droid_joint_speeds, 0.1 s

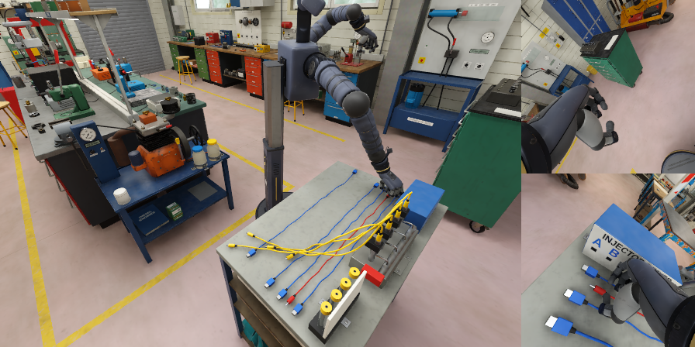R joints -13 84 -44 95 10 -36 128, 321 -584 26, 6 10 -99, 53 -85 -5, 9, tips 17 29 107, 18 65 108, 6 43 74, -10 40 66, -22 39 60. L joints 122 17 -81 112 88 -99 95, 411 -21 546, 0 0 -100, -100 0 0, 13, tips 17 -27 106, 17 -67 107, 6 -43 74, -10 -40 66, -21 -39 60. Torso joints 895. Base. Camera -421 -1331 807, 13 80 -59, 98 -19 -4

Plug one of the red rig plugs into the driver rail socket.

[0.04, -0.27, 0.02, -0.20, -0.18, -0.07, -0.01, 0.90, 0.000, 0.000, 0.000, 0.000, 0.000, 0.000, 0.000, 0.000, 0.000, 0.000, 0.000, 0.000, 0.000, 0.000, 0.000, 0.00, 0.00, 0.00, 0.00, 0.00, 0.00, 0.00, 0.86, 0.000, 0.000, 0.000, 0.000, 0.000, 0.000, 0.000, 0.000, 0.000, 0.000, 0.000, 0.000, 0.000, 0.000, 0.000, 0.001, 0.000, 0.000, 0.00]
